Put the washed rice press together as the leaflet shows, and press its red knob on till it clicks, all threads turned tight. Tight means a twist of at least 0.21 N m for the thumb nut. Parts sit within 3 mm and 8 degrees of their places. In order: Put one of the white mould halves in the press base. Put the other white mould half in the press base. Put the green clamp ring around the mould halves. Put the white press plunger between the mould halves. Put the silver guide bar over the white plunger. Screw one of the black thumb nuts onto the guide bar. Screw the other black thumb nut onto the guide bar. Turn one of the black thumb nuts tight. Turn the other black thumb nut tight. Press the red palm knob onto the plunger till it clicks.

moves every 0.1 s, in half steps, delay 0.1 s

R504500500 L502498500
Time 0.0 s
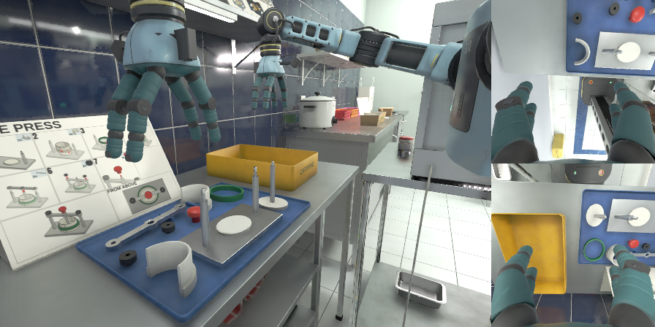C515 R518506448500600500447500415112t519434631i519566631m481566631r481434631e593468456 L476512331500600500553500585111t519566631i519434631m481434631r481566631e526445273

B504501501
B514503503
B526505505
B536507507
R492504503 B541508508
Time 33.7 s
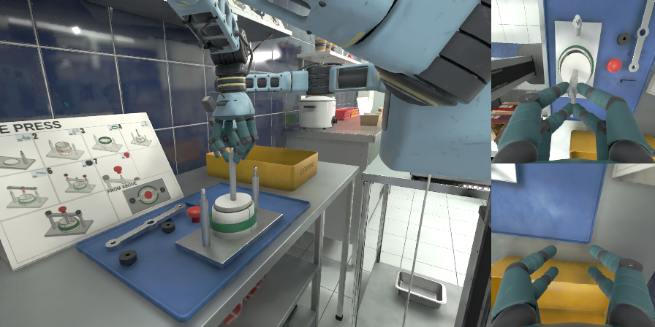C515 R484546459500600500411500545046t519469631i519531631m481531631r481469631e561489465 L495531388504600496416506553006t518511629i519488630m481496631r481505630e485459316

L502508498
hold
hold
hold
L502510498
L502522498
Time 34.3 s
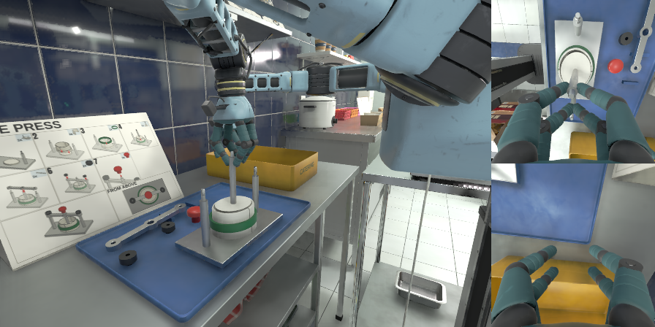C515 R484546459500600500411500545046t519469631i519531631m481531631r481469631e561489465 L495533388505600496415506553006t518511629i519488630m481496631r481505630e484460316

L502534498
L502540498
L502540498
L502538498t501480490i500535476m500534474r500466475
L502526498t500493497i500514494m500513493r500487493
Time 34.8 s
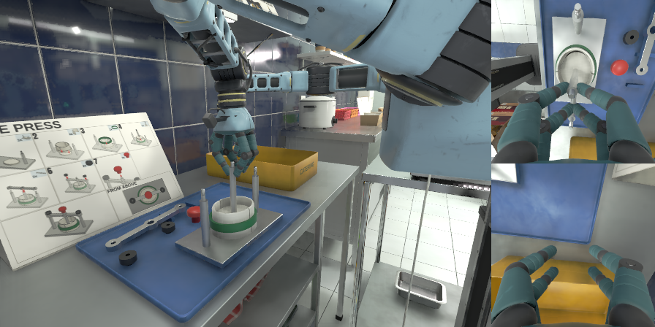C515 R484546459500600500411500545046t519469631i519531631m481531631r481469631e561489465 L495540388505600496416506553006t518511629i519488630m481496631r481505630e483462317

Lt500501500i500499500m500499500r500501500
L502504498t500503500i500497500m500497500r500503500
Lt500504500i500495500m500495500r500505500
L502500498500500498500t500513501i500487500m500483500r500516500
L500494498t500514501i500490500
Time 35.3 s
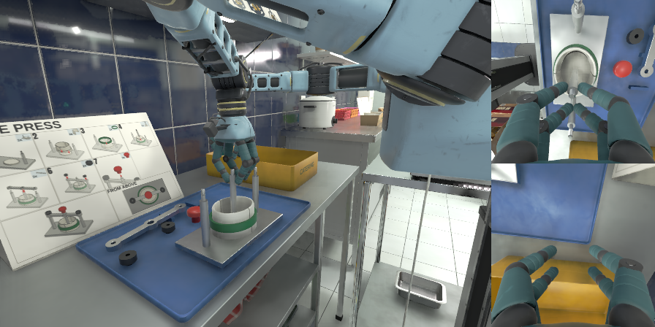C515 R484545459500600500411500545046t519469631i519531631m481531631r481469631e561489465 L495543388504600496416506553013t518515630i519485631m481493631r481509631e483464318

L500478498t500507501i500494500m500487500
L498460498t500498501i500501500m500496500r500503500
L480438496502500500500t500496500
L457428491
L423456485504502500500e501494472
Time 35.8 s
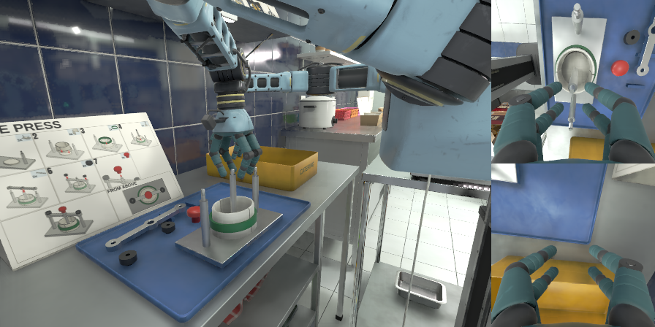C515 R484546459500600500411500545046t519469631i519531631m481531631r481469631e561489465 L493536388505600497416506553029t518523631i519478631m481478631r481522631e484462315

L398498481506502501500
L384540479506502501500
L380564479506502503500
L382578479506502503500
L384582477506502503500
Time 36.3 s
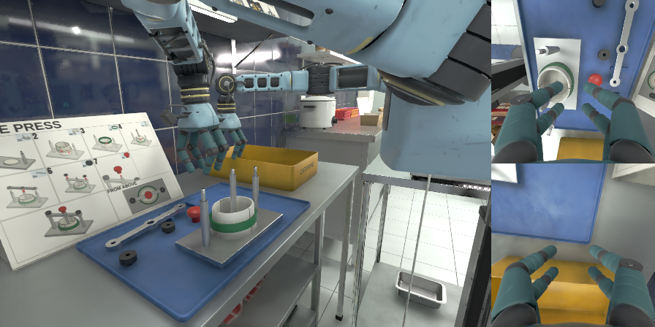C515 R484546459500600500411500545046t519469631i519531631m481531631r481469631e561489465 L474537385506600500416505554028t518522631i519478631m481478631r481522631e482465311

L384584477506502503500
L384584477506502505500
L386582479506502505500
L392578480506502505500
L409564482506502505500
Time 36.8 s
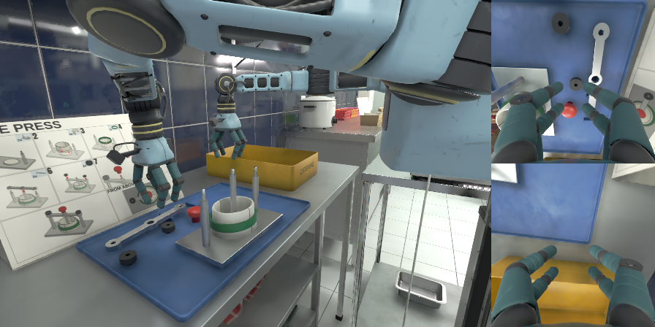C515 R484545459500600500411500545046t519469631i519531631m481531631r481469631e561489465 L450554381506600503417503556028t518522631i519478631m481478631r481522631e479477313

L433548487
L463528492
L484514496502500502500
hold
hold
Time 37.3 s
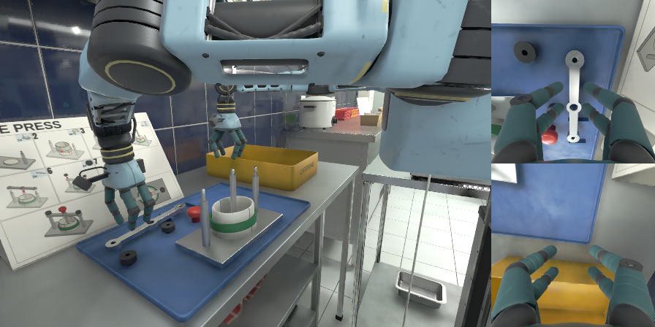C515 R484545459500600500411500545046t519469631i519531631m481531631r481469631e561488465 L437563379505600506417501557028t518522631i519478631m481478631r481522631e478485317

hold
hold
L502512500
L502526500500500502500
L502536500
L502536500t500496500i500505500m500506500r500495500
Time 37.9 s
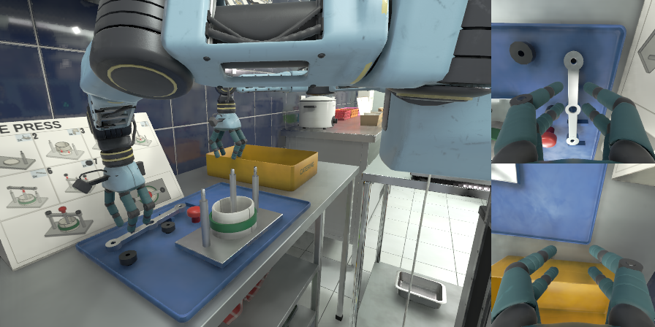C515 R484545459500600500411500545046t519469631i519531631m481531631r481469631e561488465 L436565379504600506418500557028t518522631i519478631m481478631r481522631e478486317

L502530498
L502522498t500496500i500505500m500506500r500495500
L502512498t500496500i500505500m500506500r500495500
Lt500496500i500505500m500501499r500495500
Lt500496500i500502500m500501499r500498500
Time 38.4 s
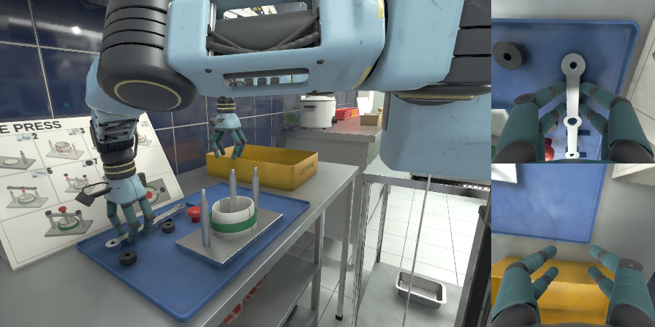C515 R484545459500600500411500545046t519469631i519531631m481531631r481469631e561488465 L436571379504600506418500557018t518518631i519483631m481484632r481516631e479489319

Lt501500500m500503499
Lt500489495i500519491m500521491r500481491
Lt500478488i500536478m500537478r500465478
Lt500470481i500544466m500545465r500456465
L502492500t500471482i500543467m500544466r500457466
L506478499t500472483
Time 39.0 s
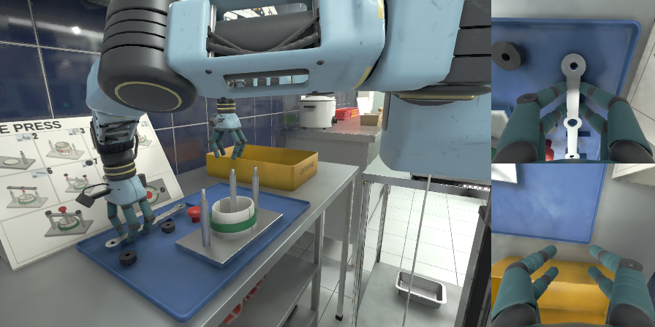C515 R484546459500600500411500545046t519469631i519531631m481531631r481469631e561489465 L436572379504600506418500557011t518514630i519486630m481486631r481513630e479489319

L514460500r500458467
L539438496t500473484
L567418493500500502500e501438454
L593406492498502502500e506428446
L610400492496502502500e512426447
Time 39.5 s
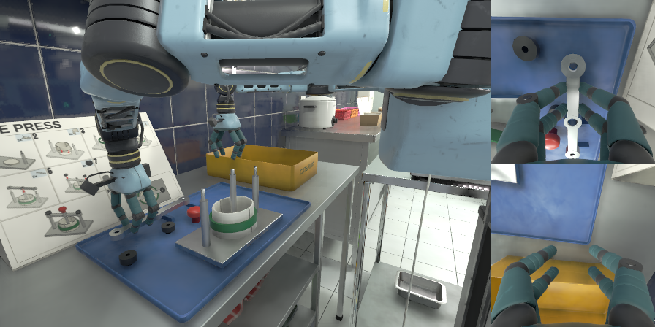C515 R484546459500600500411501545046t519469631i519531631m481531631r481469631e561488465 L441564379503600506417499556011t518513629i519486630m481486631r481513630e478483314

L618402491e516432449
L622402491496500500500
L622404489496500500500
L622404489496500500500
L620412489496500500500
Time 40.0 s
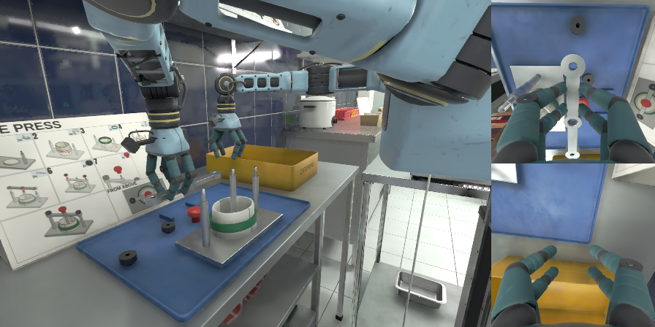C515 R484546459501600500411501545046t519469631i519531631m481531631r481469631e561488465 L463545377500600503418498557010t518513629i519486630m481486631r481513630e481469303

L616424491494500499500
L593456492
L569486496496500500500
L541502496
hold
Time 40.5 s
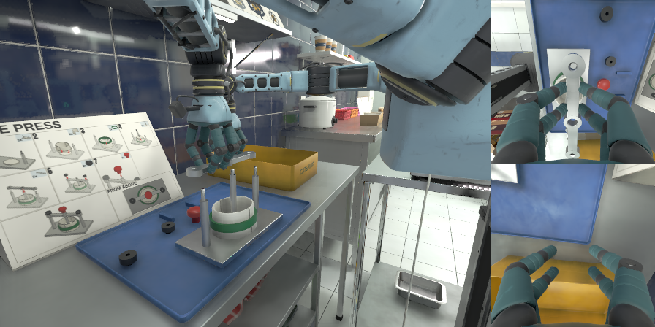C515 R484545459500600500411500545046t519469631i519531631m481531631r481469631e561489465 L484532375499600500418499557010t518513629i519486630m481486631r481513630e484462300

hold
hold
L504496498502500498500
hold
hold
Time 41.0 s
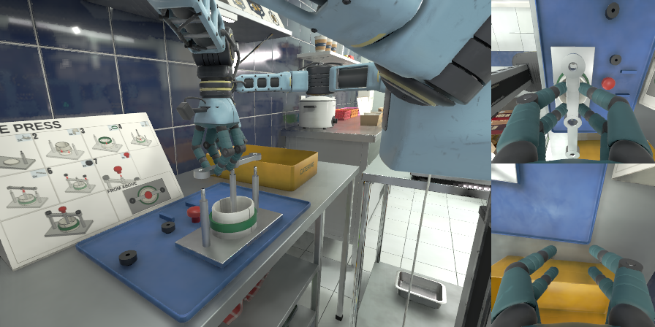C515 R484546459500600500411500545046t519469631i519531631m481531631r481469631e561489465 L486533375499600500418500557010t518513629i519486630m481486631r481513630e484461300

hold
L502500500500500496500
L502504500501500494500
L502508500501500492500
L500510500
L502510498
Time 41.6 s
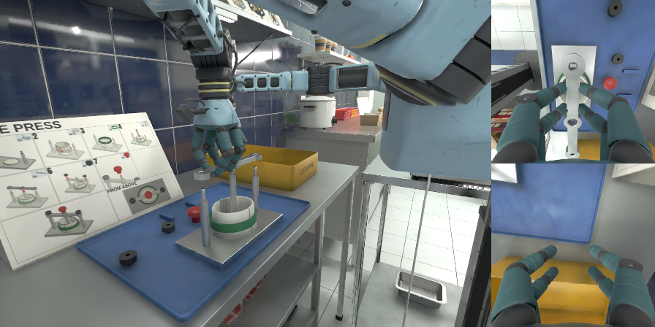C515 R484546459500600500411500545046t519469631i519531631m481531631r481469631e561489465 L486534375502600500418502557010t518513629i519486630m481486631r481513630e484462300

L502512498
L502512498
L502510500
L502510500
L502510500
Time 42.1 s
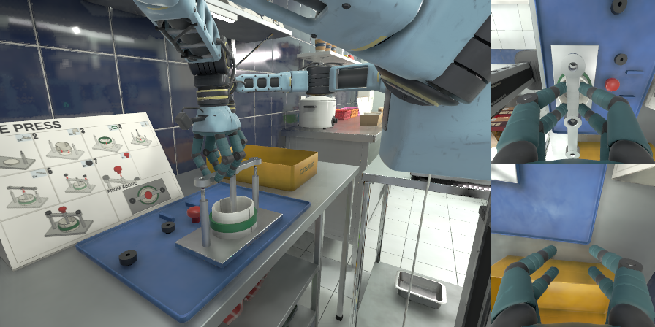C515 R484545459500600500411500545046t519469631i519531631m481531631r481469631e561489465 L486537375503600500418503557010t518513629i519486630m481486631r481513630e483464300

L504512498
L504512498
L502508498
hold
Lt500473485i500543466
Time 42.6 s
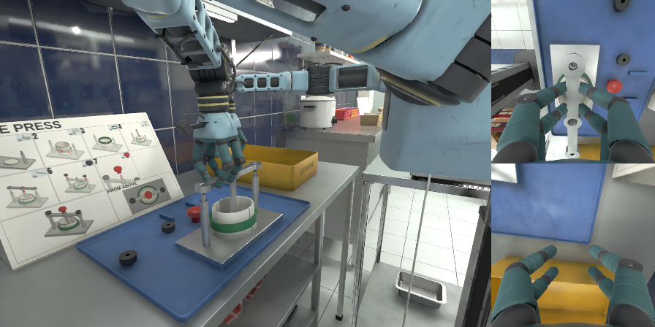C515 R484546459500600500411500545046t519469631i519531631m481531631r481469631e561489465 L486540375503600500418503557010t518513629i519486630m481486631r481513630e483465301

hold
hold
L502506498
L502516498e499500510
L504522498e497506510
L504524500500500500500t500479490i500535477m500536477r500465478e497506510
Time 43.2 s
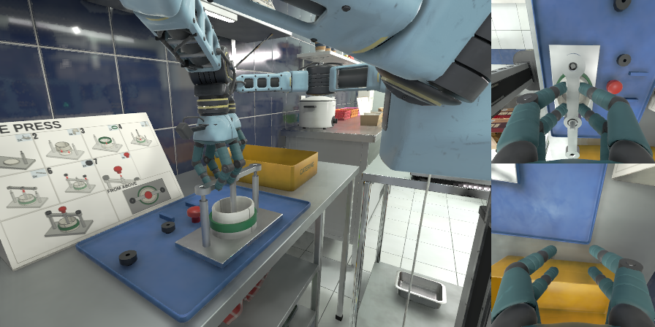C515 R484545459500600500411500545046t519469631i519531631m481531631r481469631e561488465 L486542375503600500418503557010t518513629i519486630m481486631r481513630e483465301

L504518500t500493497i500513494m500514494r500487494
L502512500t500501500i500499500m500499500r500501500
Lt500503500i500497500m500497500r500503500
Lt500505500i500495500m500495500r500505500
L502500498t500509501i500492500m500491500r500509500
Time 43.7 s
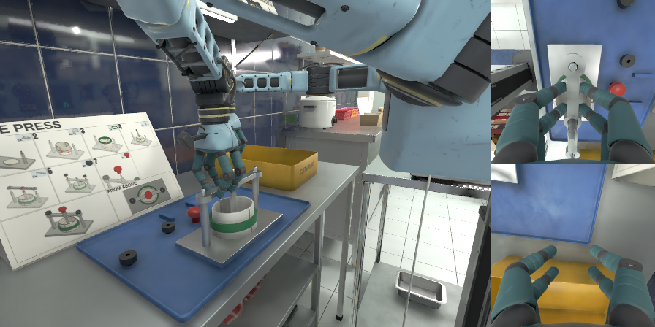C515 R484545459500600500411500545046t519469631i519531631m481531631r481469631e561489465 L486545375503600500418503557015t518516630i519484631m481484631r481516631e482466302

L500494498t500508501
L500478498t500511501i500489500m500489500r500511500
L494464495
L469448487
L440444475500498502500
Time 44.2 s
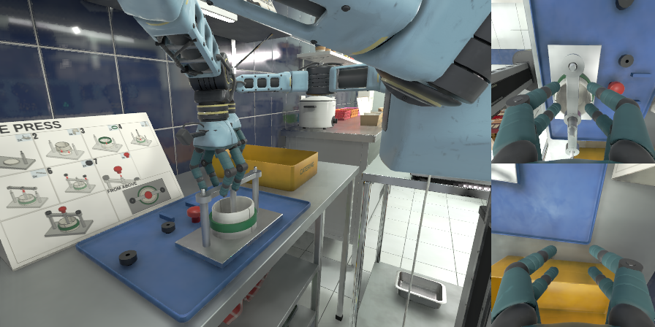C515 R484546459500600500411500545046t519469631i519531631m481531631r481469631e561489465 L485542375503600500418503557042t518529631i519471631m481471631r481529631e483465300

L409458466
L392486458500496502500
L390526458500496504500
L400562459e491530495
L411588464
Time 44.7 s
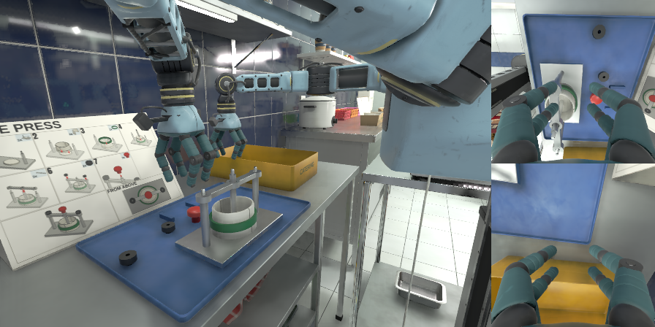C515 R484545459500600500411500545046t519469631i519531631m481531631r481469631e561489465 L468537369503600500417502555044t518530631i519470631m481470631r481530631e484467295

L419602467500498504500
L425606470
L433604472500496504500
L446586476
L462564482
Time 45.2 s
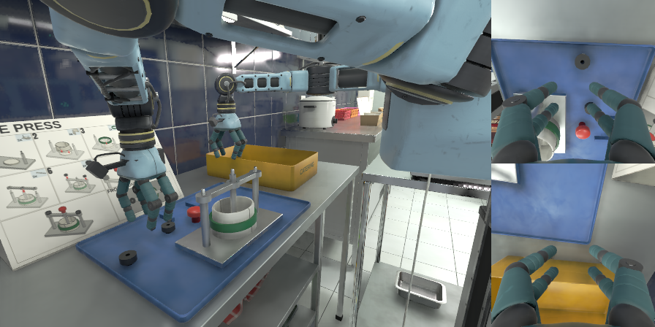C515 R484546459500600500411500545046t519469631i519531631m481531631r481469631e561488465 L451556362502600500416502554044t518530631i519470631m481470631r481530631e481475297

L477538489
L491518495502500504500
hold
hold
hold
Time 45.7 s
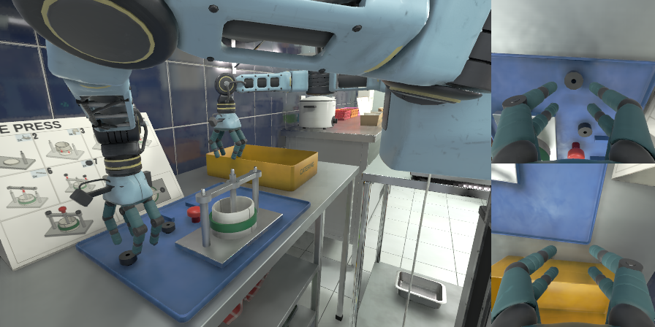C515 R484545459500600500411500545046t519469631i519531631m481531631r481469631e561488465 L446565360501600500415500553044t518530631i519470631m481470631r481530631e480479298

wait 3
L504498502
hold
hold
L502498500
hold
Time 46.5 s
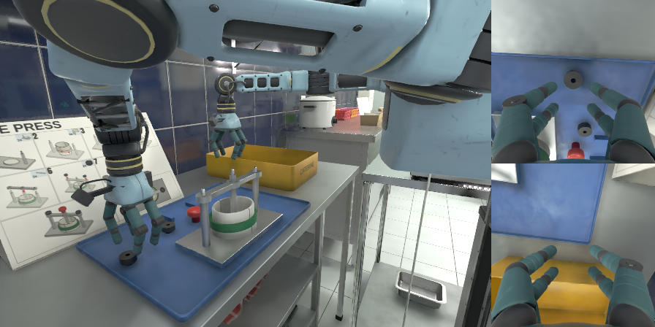C515 R484545459500600500411500545046t519469631i519531631m481531631r481469631e561488465 L446565360500600500415500553044t518530631i519470631m481470631r481530631e480479298

hold
L502508498
L500520498498500500500
L500528498
L502530498t500494500i500506500m500506500r500494500e497524506
L502524498t500488500i500512500m500512500r500488500
L502518498t500488500m500512500r500488500
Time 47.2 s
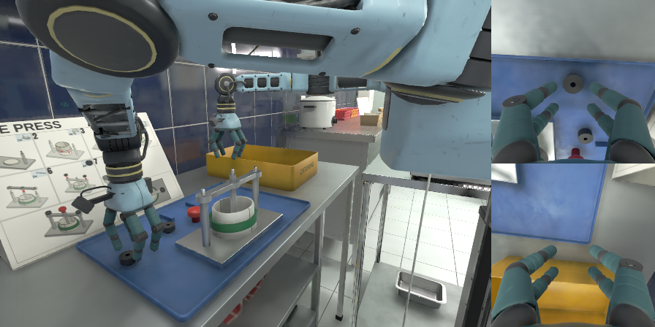C515 R484546459500600500411500545046t519469631i519531631m481531631r481469631e561488465 L446569360500600500415501553042t518529631i519470631m481470631r481529631e479481299

L502510498t500498500i500502500m500502499r500498500
L502506500t500492497i500515495m500514495r500487495
Lt500480491i500533484m500530484r500471485
L502502500t500469483i500545470m500542471r500458471
Li500544471m500531477r500469478
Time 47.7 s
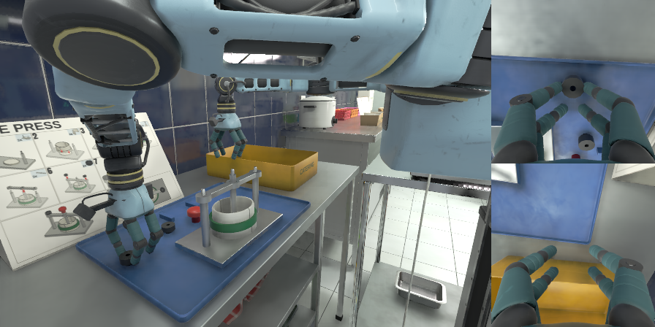C515 R484545459500600500411500545046t519469631i519531631m481531631r481469631e561488465 L446571360500600499415501553025t518520630i519479630m481490627r481510627e479483299

Lt500469484i500546469m500527480r500473480
L502498500m500527481
L504494500
L506480501
L511460505
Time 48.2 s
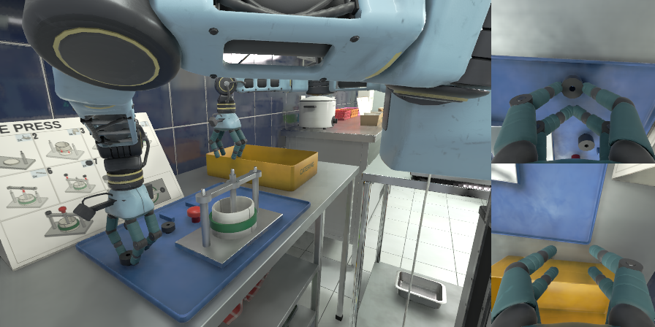C515 R484546459500600500411500545046t519469631i519531631m481531631r481469631e561488465 L446571360500600499416501553023t518519629i519479630m481496625r481505625e479483299

L534438522
L558422543
L580412559
L593408569500500500500
L599406573
